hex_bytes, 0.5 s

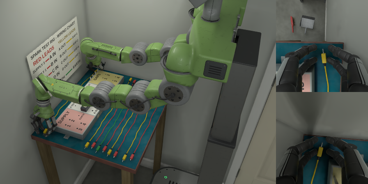R -234 1068 1504, 11 89 44, 97 1 -24, 18, tips 18 -16 147, 18 17 147, -18 19 147, -18 -20 147. L -435 1072 975, -9 97 -24, -93 1 36, 26, tips 18 22 146, 18 -20 146, -18 -20 146, -18 20 147. Base. Camera 1092, 1 64 77, 100 -2 0

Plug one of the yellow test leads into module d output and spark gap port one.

800800800800800800DCD8007E17FF80082281280080180E8008008007FF7FC7FB800800800FFF80078A7DD80087D7CC8008867C78007727CA800800800
